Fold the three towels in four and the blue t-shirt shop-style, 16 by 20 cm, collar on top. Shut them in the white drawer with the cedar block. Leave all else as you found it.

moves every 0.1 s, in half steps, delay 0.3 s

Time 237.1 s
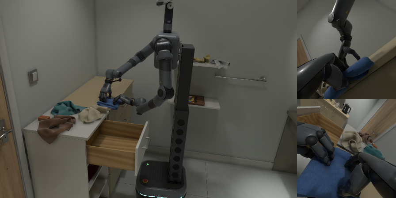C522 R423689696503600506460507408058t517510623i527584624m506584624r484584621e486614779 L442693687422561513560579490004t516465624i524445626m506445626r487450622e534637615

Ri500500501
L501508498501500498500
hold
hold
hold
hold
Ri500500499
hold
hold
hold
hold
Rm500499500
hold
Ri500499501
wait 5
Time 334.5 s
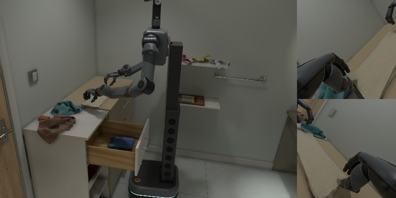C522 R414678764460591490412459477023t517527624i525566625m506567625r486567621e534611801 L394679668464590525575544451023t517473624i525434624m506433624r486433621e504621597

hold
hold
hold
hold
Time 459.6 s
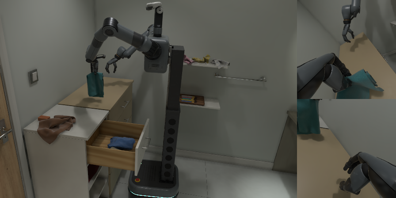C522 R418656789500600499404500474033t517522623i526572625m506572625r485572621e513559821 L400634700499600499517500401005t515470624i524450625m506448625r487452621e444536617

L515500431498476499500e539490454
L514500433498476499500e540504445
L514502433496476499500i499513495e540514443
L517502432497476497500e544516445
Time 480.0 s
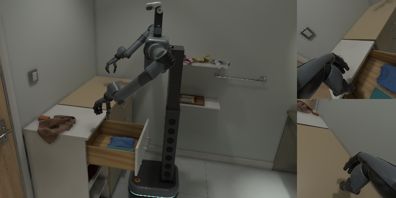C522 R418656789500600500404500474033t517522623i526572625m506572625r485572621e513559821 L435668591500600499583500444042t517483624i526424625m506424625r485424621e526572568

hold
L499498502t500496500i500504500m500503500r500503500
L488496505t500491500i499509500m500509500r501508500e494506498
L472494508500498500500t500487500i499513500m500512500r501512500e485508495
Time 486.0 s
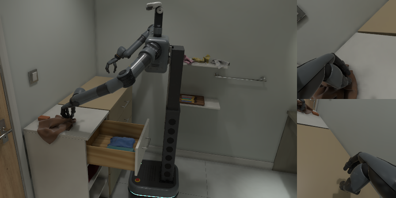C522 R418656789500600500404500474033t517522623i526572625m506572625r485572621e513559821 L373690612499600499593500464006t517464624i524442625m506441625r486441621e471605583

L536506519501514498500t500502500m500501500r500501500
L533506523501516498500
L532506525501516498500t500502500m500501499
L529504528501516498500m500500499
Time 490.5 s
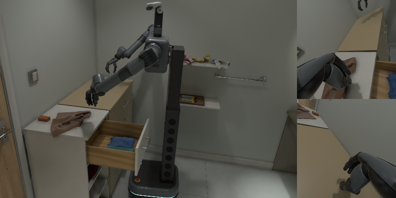C522 R418656789500600499404500474033t517522623i526572625m506572625r485572621e513559821 L417660609501600501564500423006t517464624i525442625m506442624r486442621e502569567

R494502465t500508500i499491500m500491500r501491500
R492504445t500512500i499487499m500487499r501487500
R490504432t500511500i499493499m500494499r501494499
R489504421t500504500i500495500m500495500r500495499
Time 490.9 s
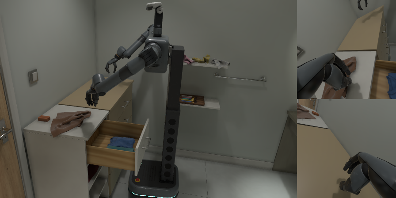C522 R418656788500600500404500474032t517522623i526571625m506571625r485571621e512559821 L417660607501600500565500424006t517464624i525442625m506442624r486442621e502568567

R488506417t500503500m500498500
R487508414t500503499i500498500
R487508414t500501500
R487506414502500501500t500501500
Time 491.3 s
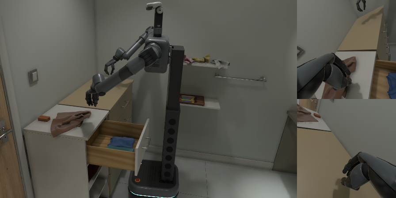C522 R416657776500600500404500474010t517533624i525560624m506560624r486561621e507565821 L417660607501600500565499424006t517464624i525442625m506442624r486442621e502568567

R487506414e442546484
R487508414500500500500
R487510414
R486510416
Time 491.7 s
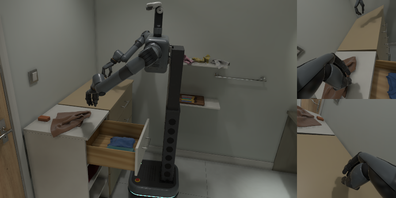C522 R413658755500600500403500474007t517535623i525558624m506559625r486559621e497575820 L417660607501600500565499424006t517464624i525442625m506442624r486442621e502568567

R486508416
R486508416e440538458
R487510414
R487510414
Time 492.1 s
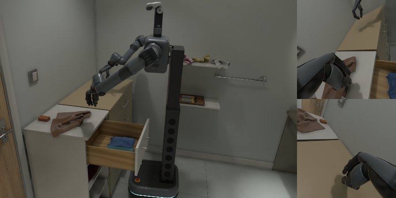C522 R410660736500600500403500474006t517536623i525558624m506559625r486559621e484586815 L417660607501600500565499424006t517464624i525442625m506442624r486442621e502568567

R487510412
R487510414
R485510414e450528432
R485512414e453522429
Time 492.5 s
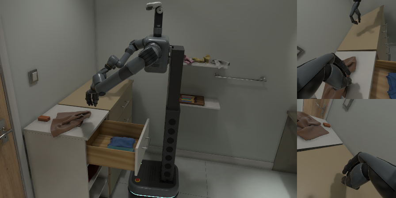C522 R407662718500600500403500474006t517536623i525558624m506559625r486559621e471595804 L417660607501600500565499424006t517464624i525442625m506442624r486442621e502568567

R487512414
R487512414
R485514414
R486516416e472516422
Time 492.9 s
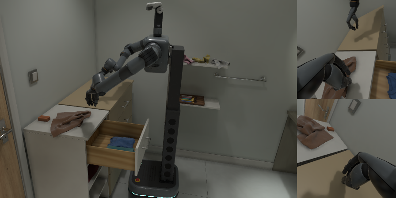C522 R403665698500600500403500474006t517536623i525558624m506559625r486559621e460602789 L417660607501600500565499424006t517464624i525442625m506442624r486442621e502568567

R487516419e476510421
R487518421
R487520421
R485524420
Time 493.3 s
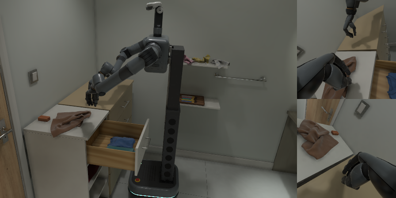C522 R401668682500600500403500474006t517536623i525558624m506559625r486559621e453607772 L417660607501600500565499424006t517464624i525442625m506442624r486442621e502568567

R485528420
R487538421e505506408
R488546425e512504407
R489550446e513502424
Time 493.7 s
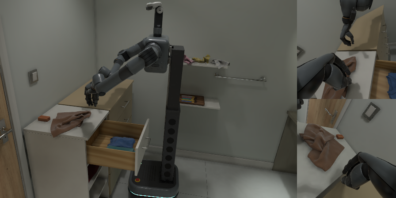C522 R397673662500600501403500474006t517536623i525558624m506559625r486559621e451609754 L417660607501600500565499424006t517464624i525442625m506442624r486442621e502568567

R494550471e510498449
R497544491e505494470
R498532501e501494482
R499518504e500496492
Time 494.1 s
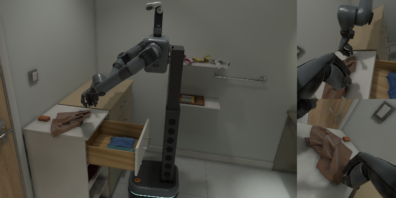C522 R395682646500600501403501474006t517536623i525558624m506559625r486559621e453610734 L417660607501600500565500424006t517464624i525442625m506442624r486442621e502568567

hold
hold
hold
hold
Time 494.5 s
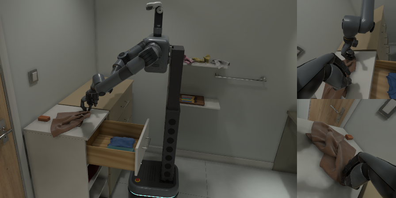C522 R394690645500600500403500474006t517536623i525558624m506559625r486559621e454609729 L417660607501600500565499424006t517464624i525442625m506442624r486442621e502568567

hold
R499502504
hold
hold
Ri500500501
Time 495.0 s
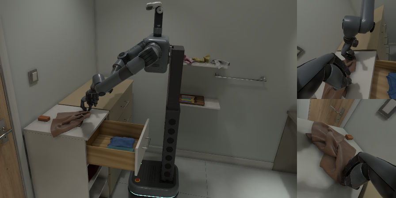C522 R394690645500600500403500474006t517536623i525558624m506559625r486559621e454609729 L417660607501600500565500424006t517464624i525442625m506442624r486442621e502568567

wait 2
R500502500
Rt500499500
R502502501
R502504501
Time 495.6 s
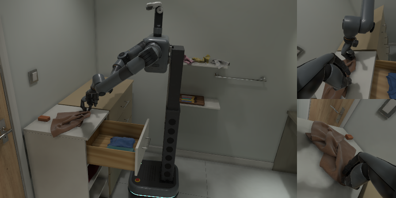C522 R394690645500600500403500474006t517536623i524558625m506559625r486559621e454609730 L417660607501600500565500424006t517464624i525442625m506442624r486442621e502568567

Ri500501499
R500502500
hold
Rt500500501
R500504500
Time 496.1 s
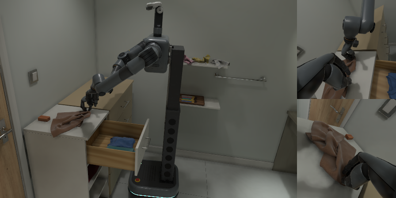C522 R394690645500600500403500474006t517535623i524558625m506558624r486559621e454609729 L417660607501600500565499424006t517464624i525442625m506442624r486442621e502568567

Rt500503499i500499500m500499500r500496500
Rt501509497i500496499m500497499r501494500
hold
Rt501504499i500498500
Rt500501500m500499500
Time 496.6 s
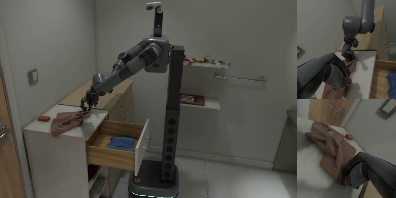C522 R394690645500600500403500474005t517537623i524558624m506558624r487557621e454610729 L417660607501600500565500424006t517464624i525442625m506442624r486442621e502568567

R501502502t500499500i500501500
R503502509t500498500i500501500r500499500
R507502519t500498501
R510504528501502498500
R512504537
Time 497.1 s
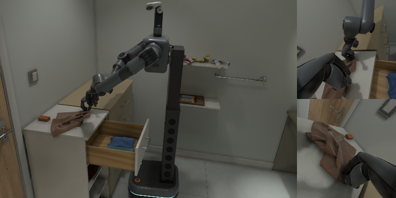C522 R394690645500600500403500474000t517540622i524556624m506557624r487553621e454610729 L417660607501600500565500424006t517464624i525442625m506442624r486442621e502568567

R514504544500504500500t499498500
R515504546
R515504546501502498500
R515504546501502498500
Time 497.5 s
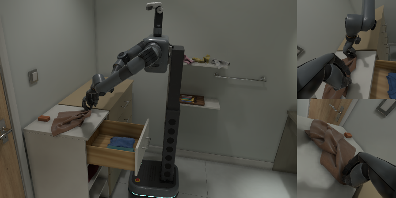C522 R396690649500600500403500474001t518539623i524557624m506556624r487552621e452610736 L417660607501600500565500424006t517464624i525442625m506442624r486442621e502568567

R515504546i500501501
R513504546501504498500t500499501
R512504548
R514504548
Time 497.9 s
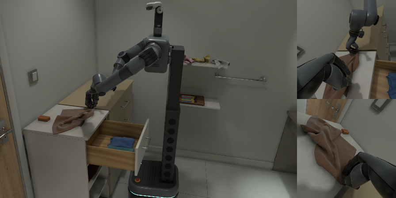C522 R399690658500600500403500476002t517538623i524557624m506556624r487552621e451611747 L417660607501600500565500424006t517464624i525442625m506442624r486442621e502568567

R514504548500502500500
R512504548500504500500r500499500
R512506548502504499500
R512504548
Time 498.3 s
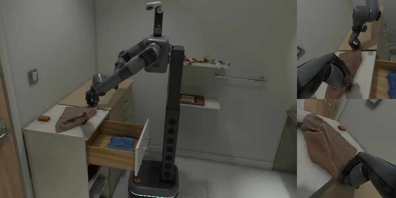C522 R402690669500600500402500478002t517538623i524558625m506556624r487552621e452611757 L417660607501600500565500424006t517464624i525442625m506442624r486442621e502568567

R512504548501502498500
R512506548i500499500
R512504548500502500500
R512504548502504501500
